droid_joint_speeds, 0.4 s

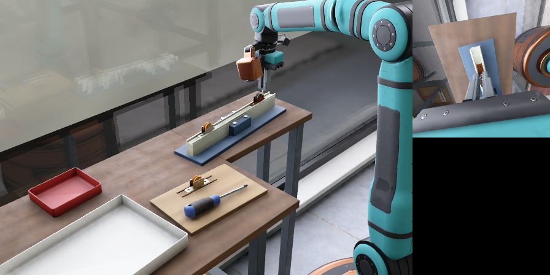R joints 10 3 104 0 73 -113, 670 -107 106, 0 0 -100, -98 -22 0, 8. Camera -470 968 817, 70 -51 -50, -60 -80 -1

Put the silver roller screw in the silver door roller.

[-0.39, -0.25, 0.21, 0.00, 0.04, 0.47, 1.00]
